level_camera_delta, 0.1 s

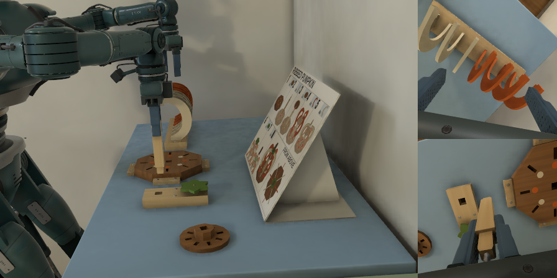R -141 293 1062, 0 100 -1, -3 1 100, 21. L -143 231 1582, -1 100 0, -43 0 90, 110. Base. Camera 455, -2 29 96, 100 6 0

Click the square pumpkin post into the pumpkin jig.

R501497555500500500479 B500500500
